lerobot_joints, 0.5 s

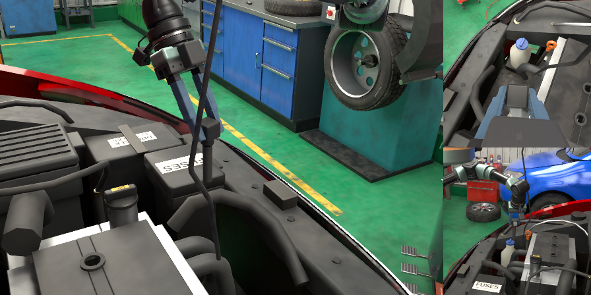R joints 0 111 100 83 86 108 38, 475 -209 271, 22 45 -87, 90 -44 0, 31. Torso joints 717. Camera 1077 -3 570, -85 -26 -46, -29 96 1
{"j1.pos": -0.4, "j2.pos": 111.2, "j3.pos": 99.9, "j4.pos": 83.5, "j5.pos": 85.6, "j6.pos": 107.5, "j7.pos": 38.0, "grip.pos": 39, "t1.pos": 716.6}

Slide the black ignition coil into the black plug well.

{"j1.pos": 6.6, "j2.pos": 109.3, "j3.pos": 101.0, "j4.pos": 70.6, "j5.pos": 97.3, "j6.pos": 93.3, "j7.pos": 77.5, "grip.pos": 1, "t1.pos": 716.7}
